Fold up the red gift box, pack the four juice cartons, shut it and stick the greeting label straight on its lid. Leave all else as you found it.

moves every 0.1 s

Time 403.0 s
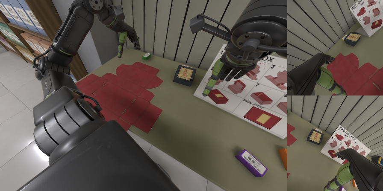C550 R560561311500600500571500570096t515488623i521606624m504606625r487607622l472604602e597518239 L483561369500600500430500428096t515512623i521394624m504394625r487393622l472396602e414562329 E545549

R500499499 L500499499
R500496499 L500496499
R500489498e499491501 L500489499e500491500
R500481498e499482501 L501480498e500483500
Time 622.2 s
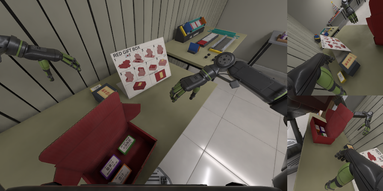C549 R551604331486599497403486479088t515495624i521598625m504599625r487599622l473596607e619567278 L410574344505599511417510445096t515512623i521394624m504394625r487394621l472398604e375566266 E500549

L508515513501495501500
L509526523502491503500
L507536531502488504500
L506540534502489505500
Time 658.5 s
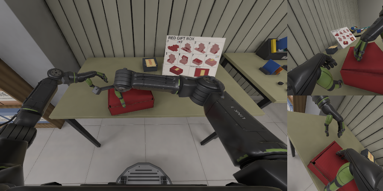C549 R470614340502600494458506590096t515487623i521611622m504614623r487607622l472605602e556568310 L433611365554584502443538427050t515486625i521421626m504421625r487420622l473418609e393592276 E500549

R501504498494500497500i500495502m500492502 L483464469
R501503498495500498500m499492502 L486468470
R502502498496500498500m500491502 L492479480
R502502499497500498500 L498491491
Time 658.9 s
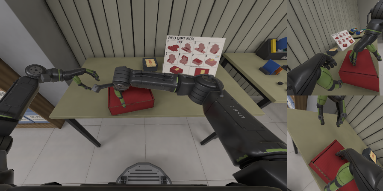C549 R470614340504599490458511590096t515488623i521606624m504612623r487607622l472605602e555567311 L428600355554584502443538427050t515486625i521421626m504421625r487420622l473418609e383587267 E500549

Rm500492501
Rm500492501
hold
hold
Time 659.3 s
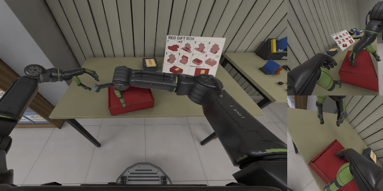C549 R470615340505599489458512590096t515488623i521606624m504608623r487607622l472605602e554567310 L428600355554584502443538427050t515486625i521421626m504421625r487420622l473418609e383587266 E500549

R501492497m499496502 L498498502503496502500t500494500i500506500m500506500r500506500l500505500e496496495
R503483497 L495498506506490504500t500488500i500512500m500512500r500512500l500511500
R509473498500500500500m500500501 L492499510508484505500t500491500i500508500m500508500r500508500l500507500
R519470499501500501500m500502500 L490499514510479507500t500494499m500501500r500506499l500507500
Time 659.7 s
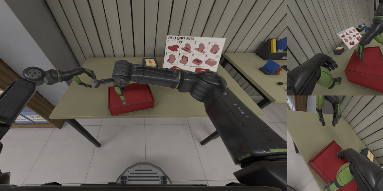C549 R473607339505599489458512590096t515488623i521606624m504604625r487607622l472605602e556564311 L425601359547586519454542421031t515476625i521430626m504430625r487430622l473427609e380585261 E500549

R536475501503500502500 L489498516511477509500t500496500i500503500m500503500r500503499
R550485502505500503500 L490498515511478509500t500497499i500503499m500502500l500504500
R553490505505500502500 L491499514510479509500t500498500i500503500m500504500e493489492
R549491507504499502500 L492500513509481509500t500496499i500503500m500501500e497496497
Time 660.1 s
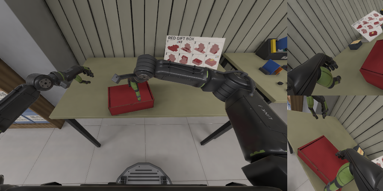C549 R492601342501600496458504590096t515488623i521606624m504606625r487607622l472605602e575562309 L418601367523587544474549417025t515473624i521433625m504432625r487432621l473431609e376581256 E500549

R547491510504499502500 L491499513509482509500t500501500i500499500e506514502
R549491512504500502500 L489500515509481510500t500501500i500499500m500501500e516531506
R552490515504500502500 L487500516509479511500i500499500
R554491518504500502500e543496476 L487500517508477512500
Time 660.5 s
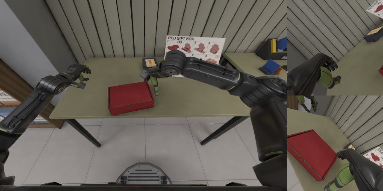C549 R514597348498600502457497590096t515488623i521606624m504606625r487607622l472605602e595562301 L413601375495582558490557419025t515473624i521433625m504433625r487432621l473431609e382591258 E500549

R554491520504500502500 L486501518508476513500
R554489523505500502500 L485502518507476514500
R553490524504500502500 L487502515506479513500
R552490525504500502500 L491501511504484510500
